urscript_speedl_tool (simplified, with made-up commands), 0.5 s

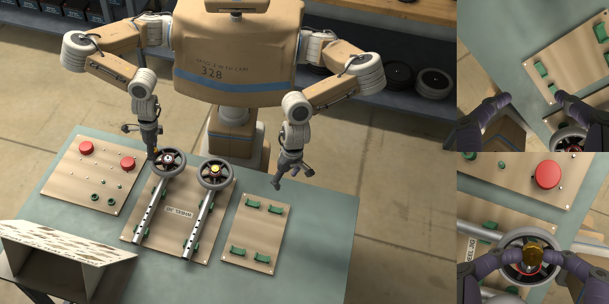R -236 1225 897, -1 100 0, 0 0 100, 21, tips 0 -19 130, 0 18 131. L 191 1173 753, 0 100 0, -73 0 -68, 57, tips 0 37 146, 0 -36 147. Base. Camera 1344, 1 81 59, 100 -1 0

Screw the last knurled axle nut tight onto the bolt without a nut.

right: speedl(in_tool([-0.107, -0.007, 0.003, 0.00, 0.00, -0.40]), a=5)
right: rq_move(243)
right: set_thumb([0.000, 0.000, 0.000])
right: set_index([0.000, 0.000, 0.000])
left: speedl(in_tool([0.001, -0.001, 0.000, 0.00, 0.00, 0.00]), a=5)
left: rq_move(139)
left: set_thumb([0.000, 0.000, 0.000])
left: set_index([0.000, 0.000, 0.000])
set_base([0.000, 0.000, 0.000])
